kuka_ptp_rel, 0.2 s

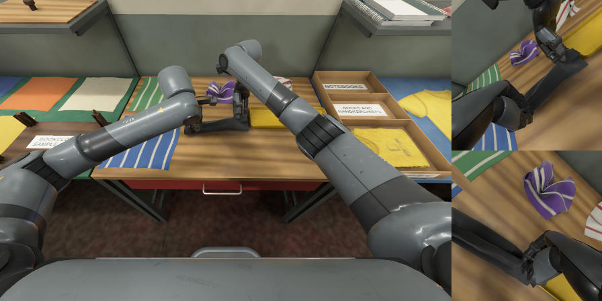R joints 65 14 -39 54 55 -104 39, 620 -49 826, -69 0 -72, 72 1 -69, 0, tips 18 45 120, 24 57 124, 6 56 123, -13 54 121. L joints 45 48 -49 117 44 -90 65, 548 102 844, -22 0 -98, -98 0 22, 0, tips 16 -43 123, 24 -53 125, 6 -51 124, -13 -52 121. Torso joints 560. Base. Head 0 55. Camera 122 0 1304, 57 0 -82, 0 -100 0

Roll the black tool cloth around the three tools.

R: PTP_REL {A1 0.05, A2 -0.04, A3 -0.02, A4 -0.17, A5 0.02, A6 0.06, A7 -0.07}
L: PTP_REL {A1 -2.91, A2 0.94, A3 -2.20, A4 3.04, A5 -6.72, A6 2.64, A7 2.60}
L: SET_thumb({thumb_x 0.0, thumb_y 1.1, thumb_z -0.6})
